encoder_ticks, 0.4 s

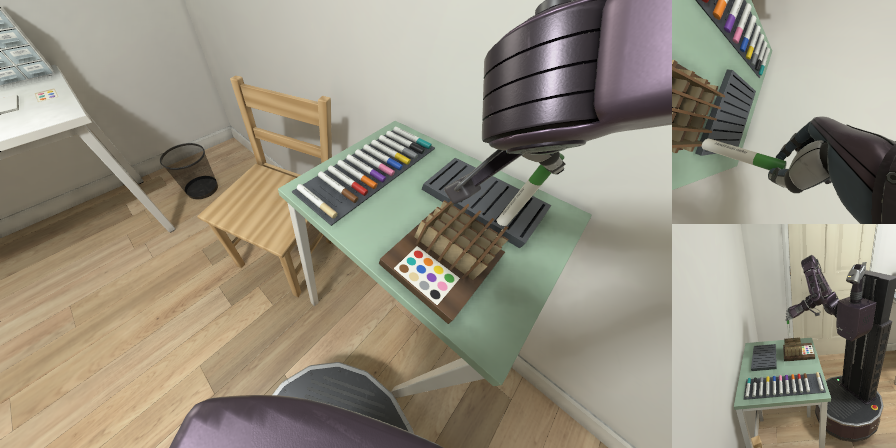R joints 161 21 -134 131 83 -79 59, 425 -160 229, 19 -76 -62, 97 24 0, 4, tips 14 27 105, 15 50 105, 5 38 53, -9 35 47, -18 35 43. Torso joints 496. Base. Camera 122 20 410, 59 17 -79, 28 -96 0
3877,2286,522,3541,2993,1155,2720,4,14,27,105,15,50,105,5,38,53,-9,35,47,-18,35,43,496,0,0,2048

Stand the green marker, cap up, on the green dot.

3846,2276,510,3572,2955,1152,2781,0,15,42,99,16,35,99,5,38,53,-9,35,47,-18,35,43,496,0,0,2048
